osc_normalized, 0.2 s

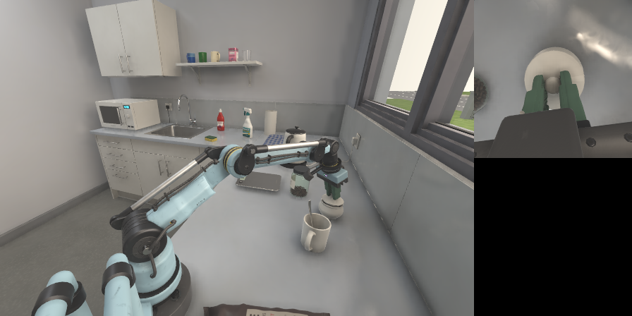R 642 42 981, 34 -2 -94, -5 -100 0, 18. Camera 40 -356 1384, 40 83 -38, 90 -44 0

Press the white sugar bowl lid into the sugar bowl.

[0.000, 0.001, -0.023, 0.000, 0.000, 0.000, 1.00]
